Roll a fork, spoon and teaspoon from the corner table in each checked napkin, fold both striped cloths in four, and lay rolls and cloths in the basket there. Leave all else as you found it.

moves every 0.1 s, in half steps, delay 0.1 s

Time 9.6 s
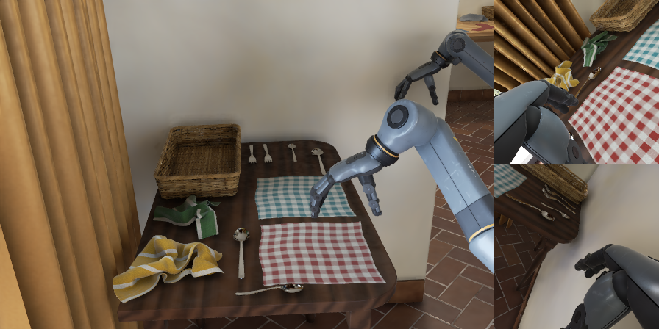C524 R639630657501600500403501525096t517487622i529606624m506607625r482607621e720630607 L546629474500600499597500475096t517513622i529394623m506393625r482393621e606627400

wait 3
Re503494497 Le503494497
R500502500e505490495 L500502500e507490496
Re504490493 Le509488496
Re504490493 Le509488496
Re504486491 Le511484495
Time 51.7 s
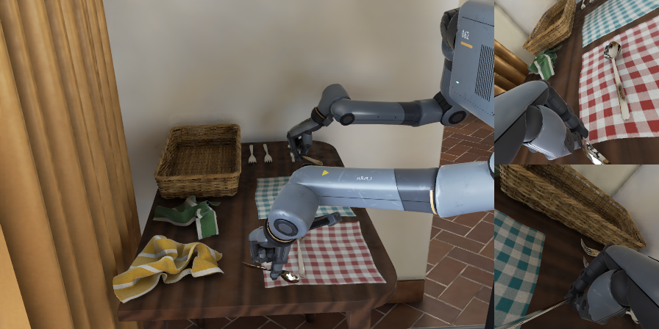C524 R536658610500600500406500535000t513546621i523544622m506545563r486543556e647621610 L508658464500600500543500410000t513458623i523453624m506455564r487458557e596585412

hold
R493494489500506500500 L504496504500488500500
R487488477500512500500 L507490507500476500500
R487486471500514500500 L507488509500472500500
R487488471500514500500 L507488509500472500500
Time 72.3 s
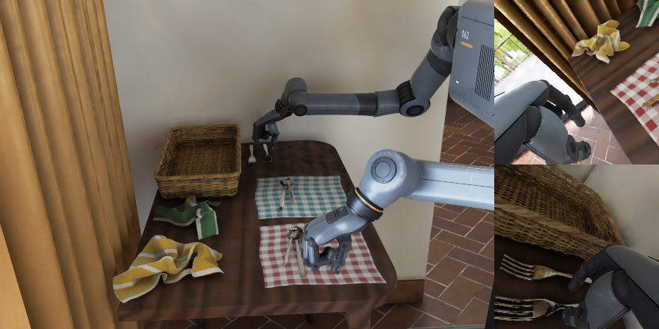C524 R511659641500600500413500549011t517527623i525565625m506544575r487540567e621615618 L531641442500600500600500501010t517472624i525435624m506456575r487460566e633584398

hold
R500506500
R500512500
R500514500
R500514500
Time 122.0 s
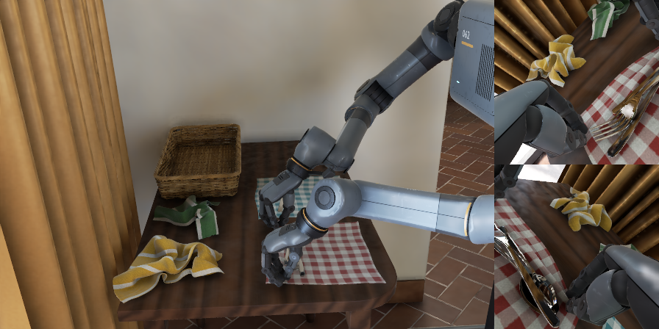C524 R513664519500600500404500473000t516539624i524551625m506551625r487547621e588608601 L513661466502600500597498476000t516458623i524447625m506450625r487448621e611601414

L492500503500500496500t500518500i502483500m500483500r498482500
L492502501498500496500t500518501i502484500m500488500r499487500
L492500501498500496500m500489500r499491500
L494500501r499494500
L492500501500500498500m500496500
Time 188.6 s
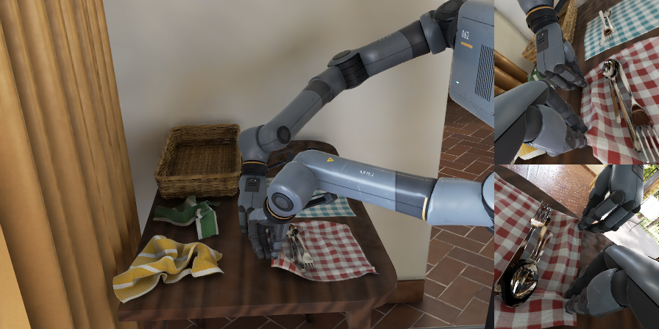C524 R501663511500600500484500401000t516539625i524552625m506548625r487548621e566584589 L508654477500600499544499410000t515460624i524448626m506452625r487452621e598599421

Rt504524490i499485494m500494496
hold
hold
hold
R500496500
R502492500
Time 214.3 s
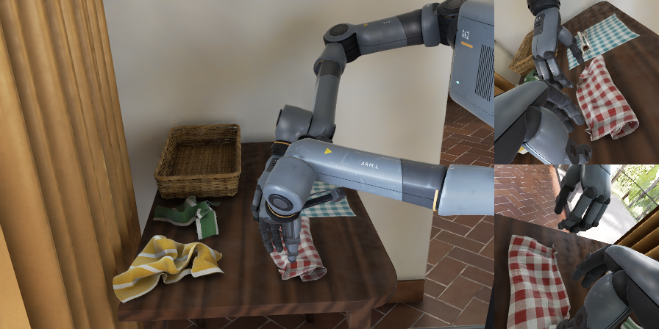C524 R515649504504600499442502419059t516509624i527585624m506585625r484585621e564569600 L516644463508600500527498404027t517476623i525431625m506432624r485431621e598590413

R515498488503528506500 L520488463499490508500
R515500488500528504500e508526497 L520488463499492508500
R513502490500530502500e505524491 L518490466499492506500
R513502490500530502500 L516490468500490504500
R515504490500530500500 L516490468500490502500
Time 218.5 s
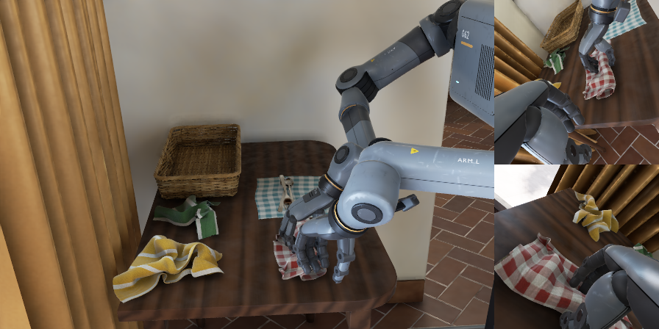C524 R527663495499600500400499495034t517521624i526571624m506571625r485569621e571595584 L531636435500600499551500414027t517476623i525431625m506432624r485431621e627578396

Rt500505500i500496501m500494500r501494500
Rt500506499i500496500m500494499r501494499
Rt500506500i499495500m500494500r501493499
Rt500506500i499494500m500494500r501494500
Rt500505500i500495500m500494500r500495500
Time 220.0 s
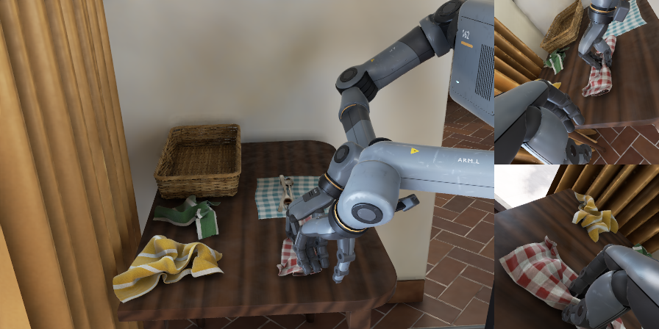C524 R527663495499600500400499495009t516528625i524554626m506551625r487549622e571595584 L531636435500600499551500414027t517476623i525431625m506432624r485431621e627578396

hold
hold
Rt501515496i499492497m500496498
Rt501511498i499494498m500497499
hold
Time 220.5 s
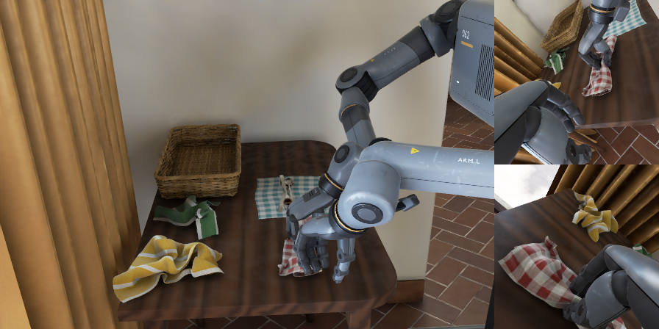C524 R527662495499600500400499495005t517531624i524554625m506550625r487549622e571595584 L531636435500600500551500414027t517476623i525431625m506432624r485431621e627578396

hold
hold
hold
R500500502
R500496502
R500492500i499493498
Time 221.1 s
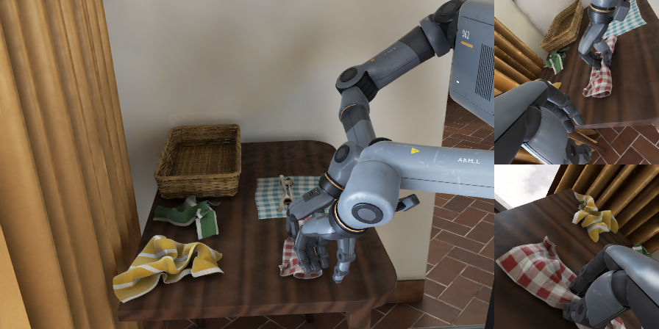C524 R527662495499600500400499495005t517531624i524554625m506551625r487549622e571595584 L531636435500600500551500414027t517476623i525431625m506432624r485431621e627578396

R500486500
R500482500t501510497
R500482500t501511497i499493498m500496498
R500480500t501512497
R500476502t501512496i499492497m500495498
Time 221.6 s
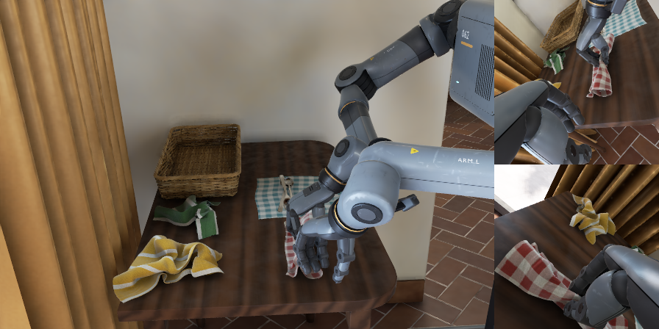C524 R527658495499600500400499495001t517534624i524552625m506550625r487548621e570594585 L531636435500600500551500414027t517476623i525431625m506432624r485431621e627578396

R500472502t501514496i499491497
R500472504t501515496m500495498
R500470504t501516495i499490496m500494497e491484507
R500470504
R500480502t502517495
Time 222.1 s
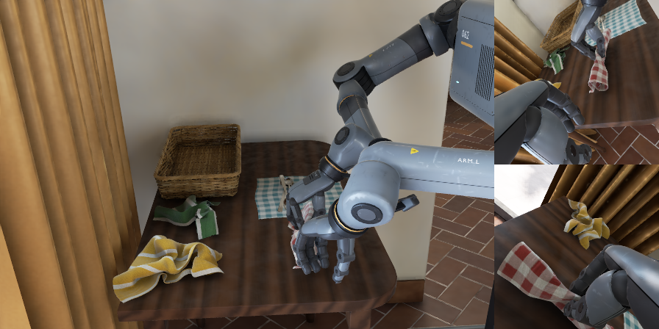C524 R527652496499600500400499495001t517534624i524552625m506550626r487548621e569591587 L531636435500600500551500414027t517476623i525431625m506432624r485431621e627578396

R500494502
hold
hold
hold
hold
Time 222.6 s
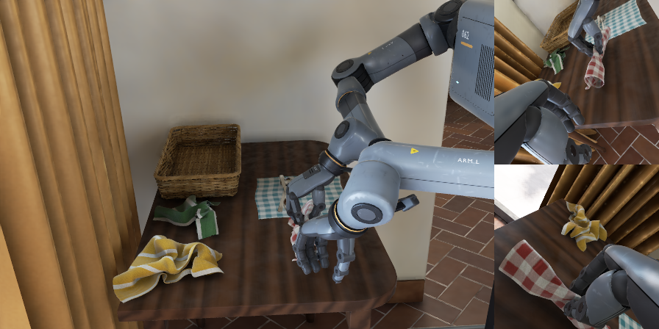C524 R527649496499600500400499495000t517534624i524552625m506550626r487548621e569590587 L531636435500600500551500414027t517476623i525431625m506432624r485431621e627578396

hold
hold
hold
hold
hold
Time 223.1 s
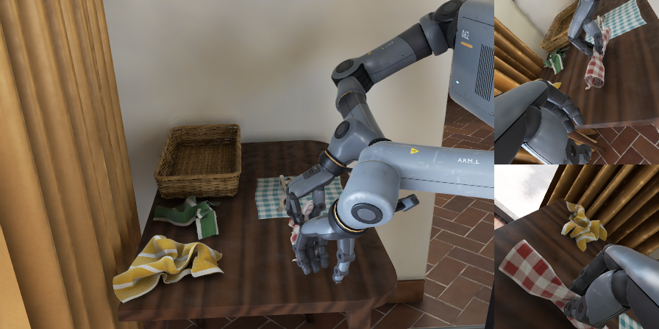C524 R527649496499600500400499495000t517534624i524552625m506550626r487548621e569590587 L531636435500600499551500414027t517476623i525431625m506432624r485431621e627578396

hold
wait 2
R504484514
R507470527
R508466533 L500498502
R506468536
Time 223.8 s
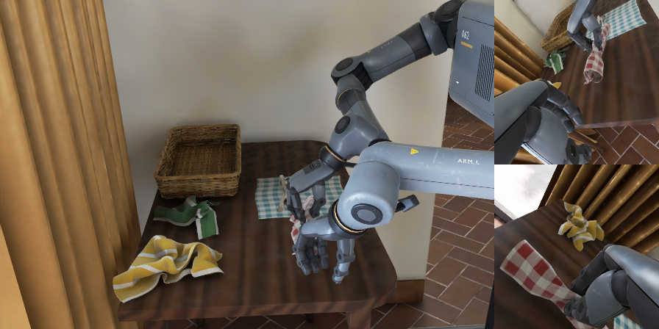C524 R528646499499600500400499495000t517534624i524552625m506550626r487548621e569589590 L531636434500600500551500414027t517476623i525431625m506432624r485431621e627578396

R506476538
R507484541502500498500
R508490547e509486543
R508494551500502498500e512484547
R508498555500502496500
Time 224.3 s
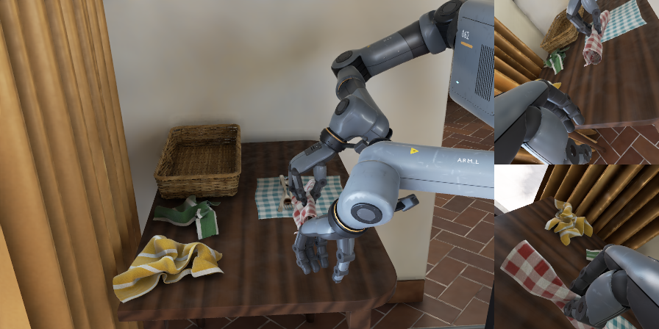C524 R530640510500600500400500495000t517534624i524552625m506550626r487548621e571586601 L531636435500600500551500414027t517476623i525431625m506432624r485431621e627578396

R507498560
R508496566502500498500
R508496570
R506498572500502498500e533474559
R507498574500502496500
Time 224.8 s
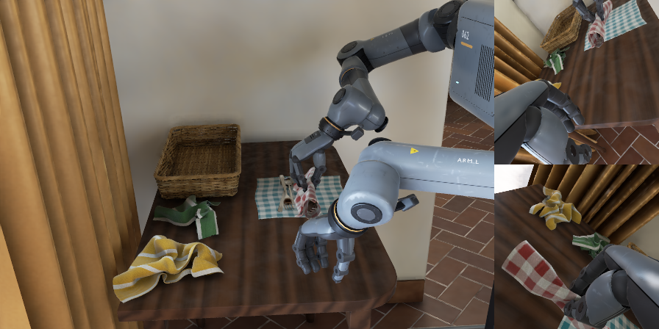C524 R532640527502600500400502496000t517534624i524552625m506550626r487548621e578583617 L531636435500600500551500414027t517476623i525431625m506432624r485431621e627578396

R509498575
R509498577502500498500
R507498580502500498500
R507498580500502496500e550454551
R507498580e552450546
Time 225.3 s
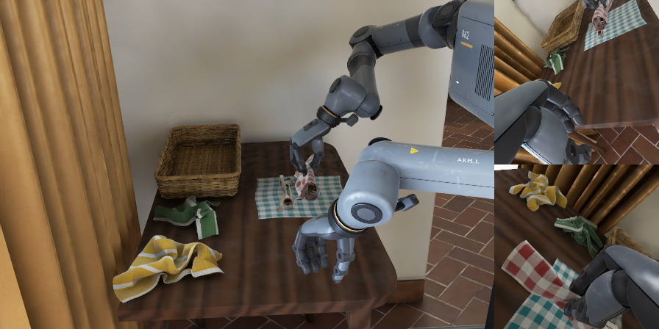C524 R535640551505600500400505497000t517534624i524552625m506550626r487548621e593571636 L531636435500600500551500414027t517476623i525431625m506432624r485431621e627578396

R507498580502502498500e551450540
R509500579
R509498577500500496500
R507498578500500496500
R507498576
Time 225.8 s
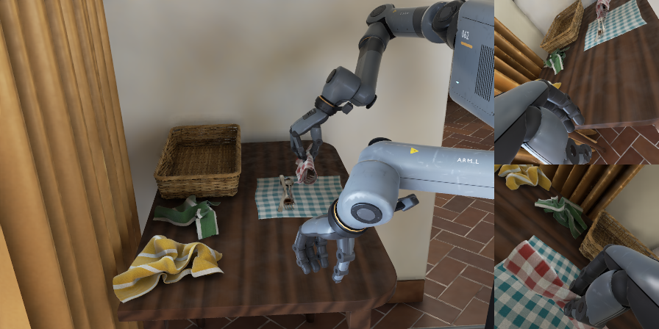C524 R537639570507600500400507498000t517534624i524552625m506550626r487548621e605561644 L531636435500600500551500414027t517476623i525431625m506432624r485431621e627578396

R508500572502502498500
R508500568502502496500
R510500567499500494500
R510500569499500494500
R510502571501500494500
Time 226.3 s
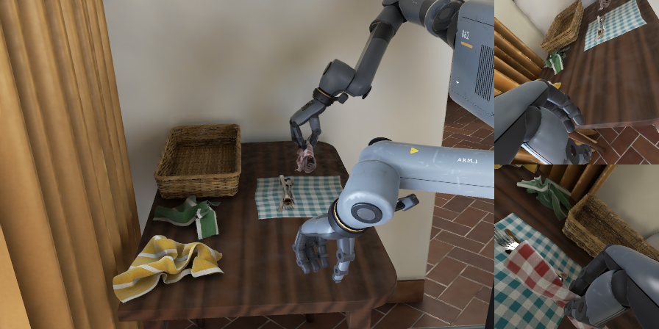C524 R539639592511599500401511498000t517534624i524552625m506550626r487548621e619546647 L531636435500600500551500414027t517476623i525431625m506432624r485431621e627578396

R510502571501500492500
R510504569501500492500
R508504568501500494500
R510504565501500492500
R509504561501502492500
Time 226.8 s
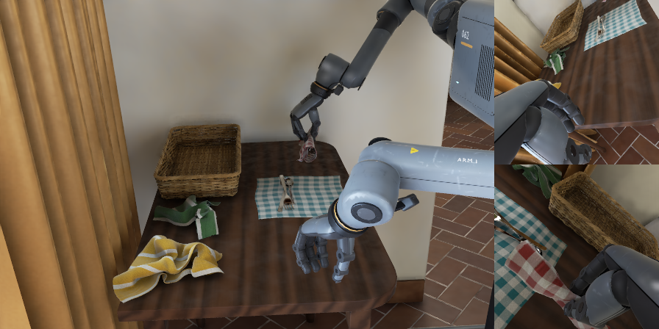C524 R542641611517598501402517498000t517534624i524551625m506550626r487548621e625538646 L531636435500600500551500414027t517476623i525431625m506432624r485431621e627578396

R506506556499500494500
R504508552499500494500
R501508546501500492500
R498508538501500490500
R496512533501500490500
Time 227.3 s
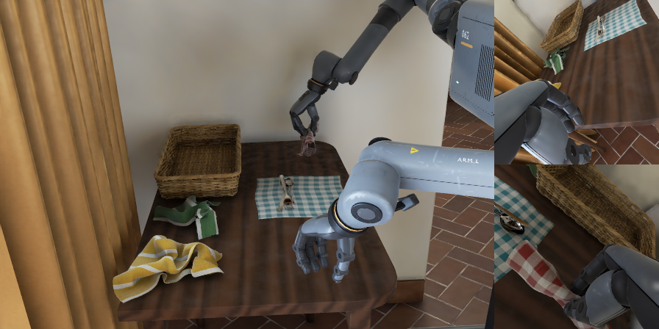C524 R544643624524597500403524499000t517534624i524551625m506550626r487548621e626537646 L531636435500600499551500414027t517476623i525431625m506432624r485431621e627578396

R496516531501500490500
R493520527501500488500
R490518521501500490500
R493510511501500494500
hold
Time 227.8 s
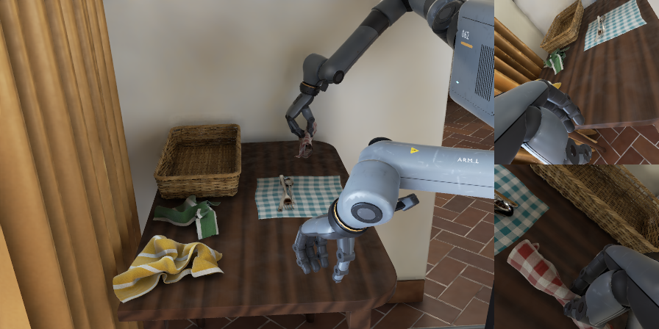C524 R542648633534594500406534498000t517534624i524551625m506550626r487548621e621542647 L531636435500600499551500414027t517476623i525431625m506432624r485431621e627578396

hold
R502498500
hold
hold
hold
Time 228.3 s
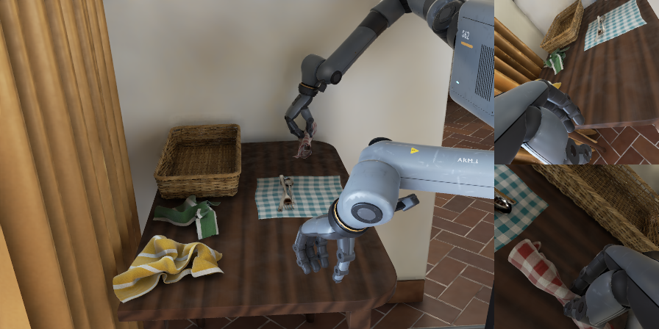C524 R542648633534594500406534499000t517534624i524552625m506550626r487548621e621542647 L531636435500600499551500414027t517476623i525431625m506432624r485431621e627578396

hold
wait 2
R502502500501498490500
R504504500501496478500
R504504498503496473500
R504504498503496473500e467516496
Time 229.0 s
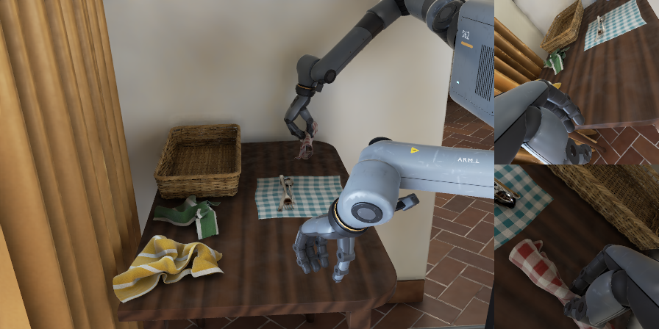C524 R543648633544590502410544497000t517534624i524552625m506550626r487548621e619544647 L531636435500600499551500414027t517476623i525431625m506432624r485431621e627578396

R506506497503496471500
R505504495501496474500
R508506497501496474500
R506506497503494473500
R505506495503494473500
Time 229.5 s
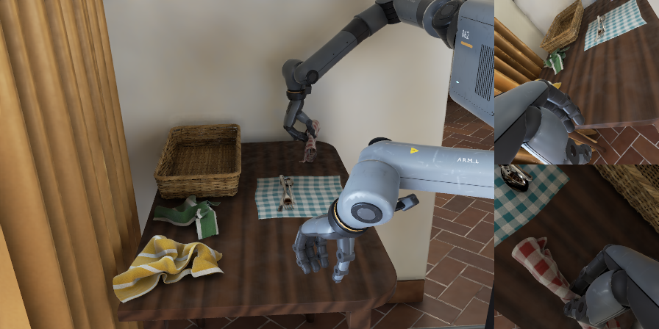C524 R546649632565576505424565495000t517534624i524552625m506550626r487548621e610550645 L531636435500600499551500414027t517476623i525431625m506432624r485431621e627578396

R508504497503496473500
R508504497503496473500
R506506497501496476500
R504504498500498484500
hold
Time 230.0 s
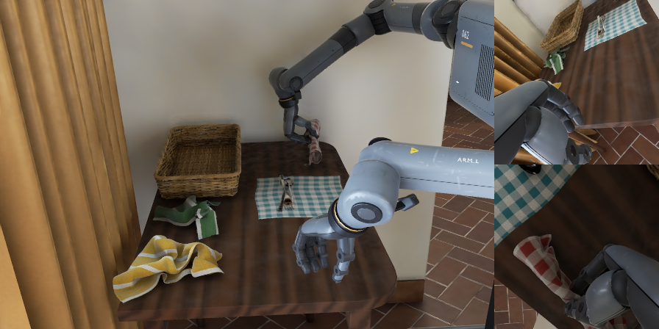C524 R548650632581558509442581493000t517534624i524551625m506550626r487548621e600557642 L531636435500600499551500414027t517476623i525431625m506432624r485431621e627578396

hold
hold
hold
hold
hold
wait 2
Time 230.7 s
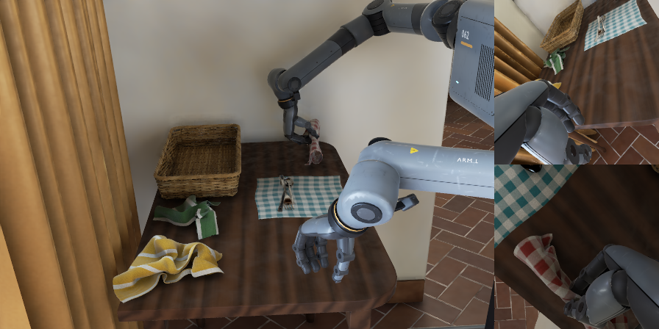C524 R548650631581557509443582493000t517534624i524551625m506550626r487548621e599557641 L531636435500600499551500414027t517476623i525431625m506432624r485431621e627578396

hold
hold
hold
hold
hold
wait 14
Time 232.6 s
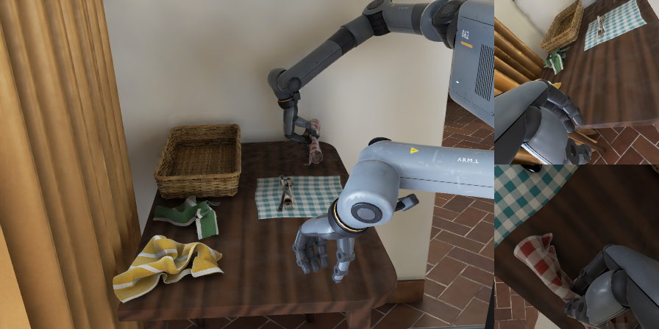C524 R548650632581557509443582493000t517534624i524551625m506550626r487548621e599557641 L531636435500600499551500414027t517476623i525431625m506432624r485431621e627578396

hold
hold
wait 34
R504512502
R508522501
R506522499
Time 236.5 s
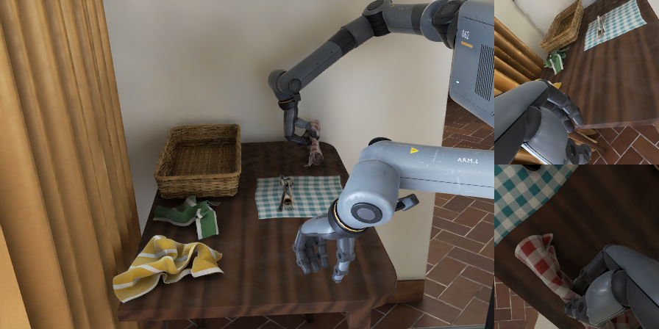C524 R549652632581557509443582493000t517534624i524551625m506550626r487548621e599558641 L531636435500600499551500414027t517476623i525431625m506432624r485431621e627578396

R498516498
R486512500
R478508499
R472506499
R470506500
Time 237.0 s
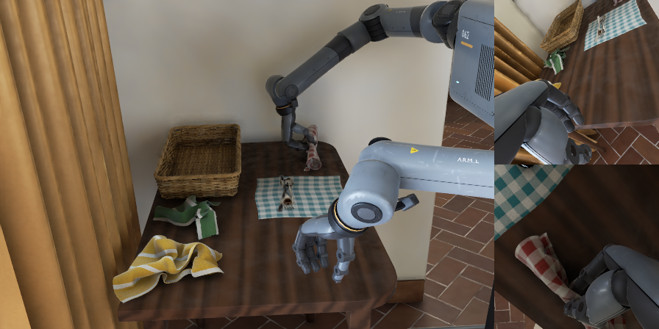C524 R546656631581557509443582493000t517535624i524551625m506550626r487548621e597561640 L531636435500600499551500414027t517476623i525431625m506432624r485431621e627578396

R472508499
R474508499
R476508499
R478508499
R480508498
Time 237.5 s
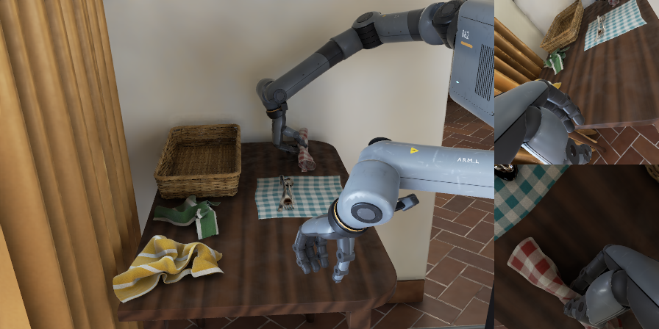C524 R538659631581557509443582493000t517535624i524551625m506550626r487548621e590567635 L531636435500600499551500414027t517476623i525431625m506432624r485431621e627578396

R482506500
R482508500
R484508500
R490504499
hold
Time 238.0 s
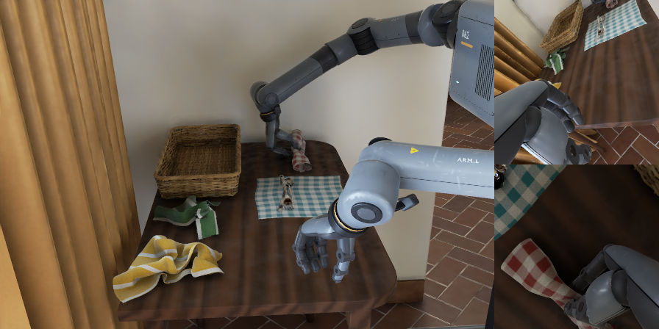C524 R533661631581557509443582493000t517535624i524552625m506550626r487548621e586570631 L531636435500600499551500414027t517476623i525431625m506432624r485431621e627578396

hold
hold
hold
hold
hold
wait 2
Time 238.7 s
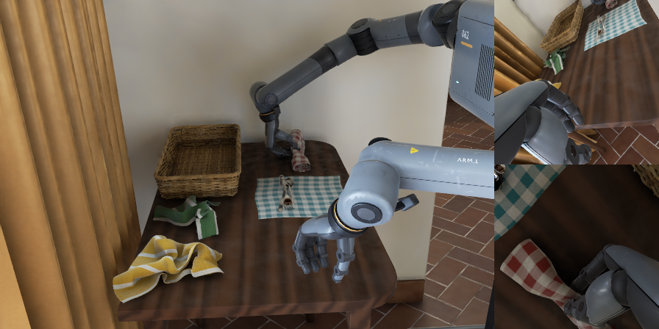C524 R533661631581557509443582493000t517535624i524551625m506550626r487548621e586570631 L531636435500600499551500414027t517476623i525431625m506432624r485431621e627578396

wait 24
Rt501515495
R498498500500500502500t501510496i500496498m500499498r500504500
R498498500500500504500t500498499i501509501m500511500r499510500
R498496500500500504500t500489500i502516500m500518500r498520500
R498496500t500486501i501513499m500515500r499516500
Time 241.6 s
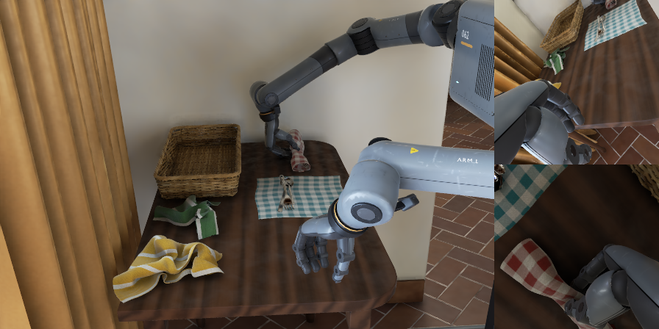C524 R533660631580559509442581493001t517536623i524554625m506553625r487552621e587569631 L531636435500600499551500414027t517476623i525431625m506432624r485431621e627578396

R498496500498498504500i501512499m500511499r499509499
R496496500499498506500i501506500m500509500r499506500
R494496501499500508500m500509500r500504500e505486507
R490494499497500510500m500508501r500502500
R488492499497500510500
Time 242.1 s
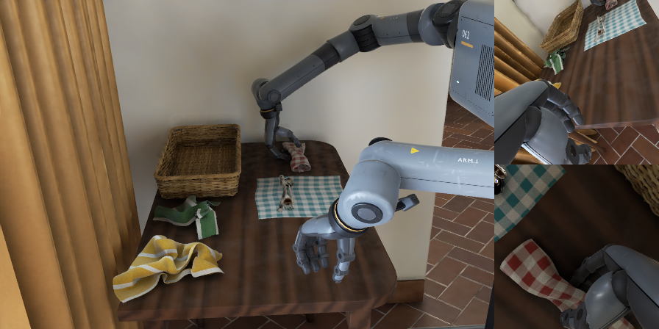C524 R532659632577564510437577493031t517523624i526570625m506570624r485571621e588566634 L531636435500600500551500414027t517476623i525431625m506432624r485431621e627578396

R486490500499500510500
R486490500499500510500m500499501
R492494499m500497500
Rm500496500
hold
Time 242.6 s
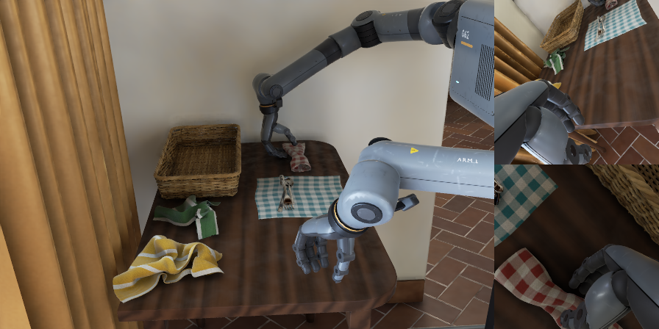C524 R528657631572569509431572491033t517522624i526570625m506573625r485571621e590565635 L531636435500600500551500414027t517476623i525431625m506432624r485431621e627578396

hold
R494488501499500512500
R486476502497498525500
R488474499495496529500
R491476495495496527500
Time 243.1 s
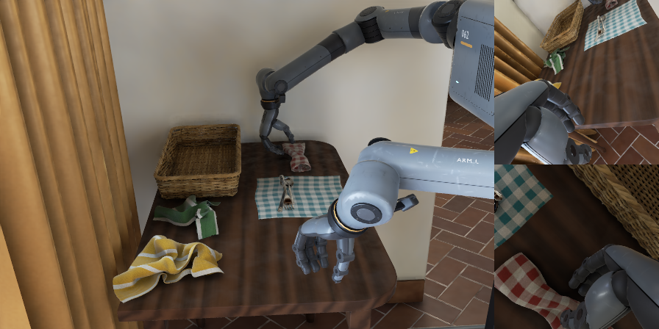C524 R526654631563577509423563490032t517522624i526570625m506570625r485571621e593562637 L531636435500600499551500414027t517476623i525431625m506432624r485431621e627578396

R493478491495496525500
R495480489495492525500
R498482482495488523500
R497480474494484521500
R496482468494482519500
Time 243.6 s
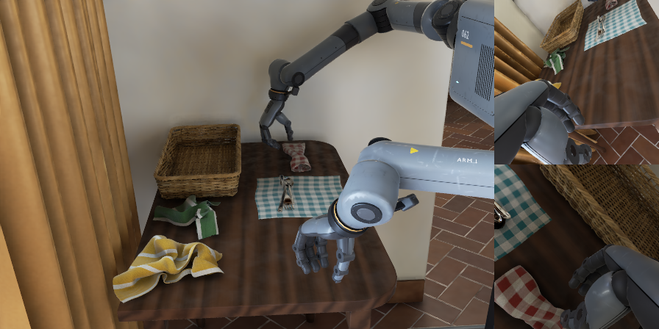C524 R524649627540591509412542479032t517522624i526570625m506570625r485571621e604555644 L531636435500600500551500414027t517476623i525431625m506432624r485431621e627578396

R496484462492482519500
R493484457492482521500
R494486450494484521500
R494486446494484519500
R494488446494484517500
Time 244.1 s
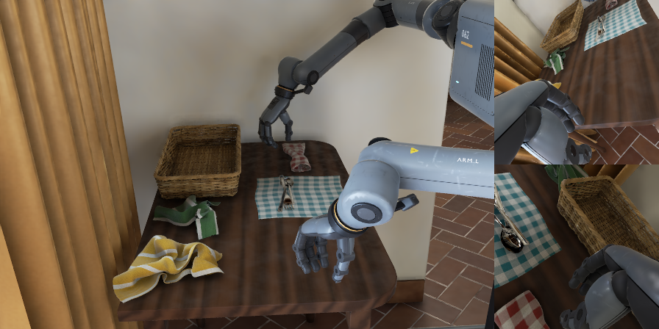C524 R521645616523597509410524463032t517522624i526570625m506570625r485571621e608552645 L531636435500600499551500414027t517476623i525431625m506432624r485431621e627578396

R496494466495490511500
R499498488498496504500
R500500500
hold
hold
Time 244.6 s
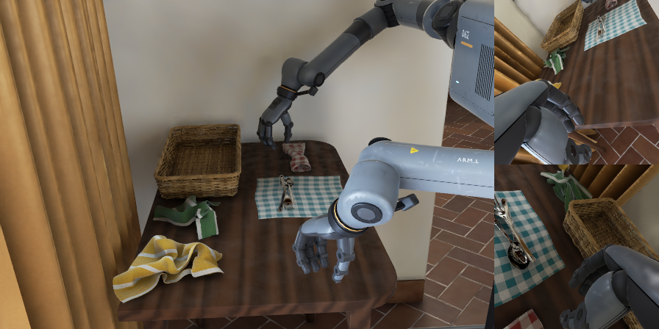C524 R520644610516598508411517457032t517522624i526570625m506570625r485571621e609552645 L531636435500600499551500414027t517476623i525431625m506432624r485431621e627578396

hold
R499500492498492504500t500502500i500499500m500499500r500499500 L492502535500504500500i500499500m500499500r500499500
R496500486497482510500 L482506571500506500500
R494500485497478512500 L480506585500508500500
R494500485497480512500 L480506585500508500500
R496502482495480513500 L479508583500508500500
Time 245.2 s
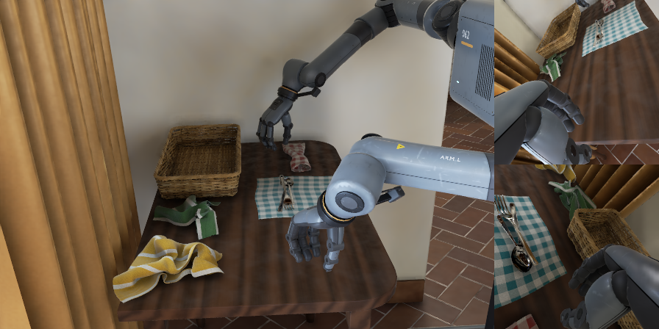C524 R519644608509599508416512447029t517524624i526570625m506570625r485570621e609552645 L528637447500600500548499412028t517476623i526430625m506431624r485430621e621582399

R496502482497478512500 L479510583500508500500
R494500483497478512500 L479510583500508502500
R492502483497480510500 L479510581500508502500
R492502485497480510500e492500497 L479510581500508500500
R494502483497480512500 L479510581500508500500
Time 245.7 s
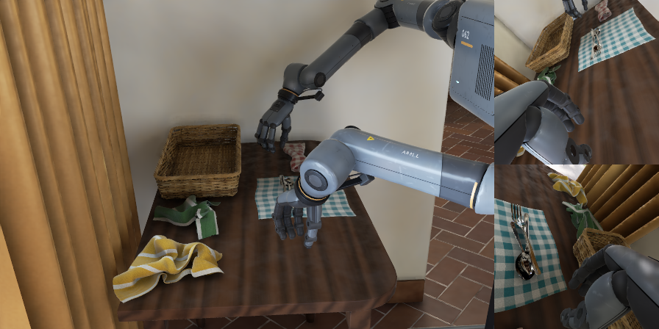C524 R517644603496600506427501431029t517524624i526569625m506569625r485570621e609553645 L522640470500600499541499409028t517476623i526430625m506431624r485430621e609590407

R492502483497480512500 L479510581500508502500
R494504485497480510500 L481512581500508502500
R492502485497478510500 L479512583500508500500
R492504483499478510500 L479512581500508500500
R490506481503478510500 L478512585500508502500
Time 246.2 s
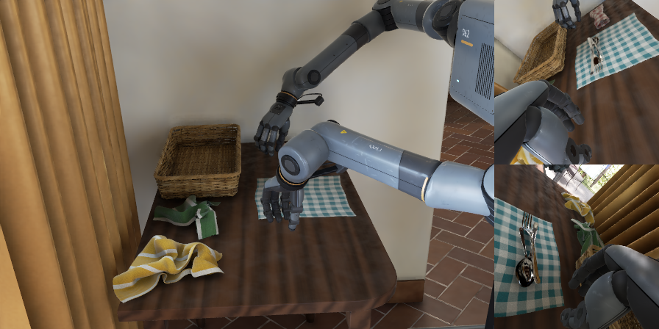C524 R515645598484599501443492419029t517524624i526569625m506569625r485570621e607555645 L516643492500600499534499406028t517476623i526430625m506431624r485430621e595595420

R490508481505478509500 L478514587502506502500
R488510481505478509500 L478514589502506500500
R486514482505478509500 L478516591500508500500
R486516482507478509500 L476516589500508502500
R486518482507478509500 L476516585500506502500
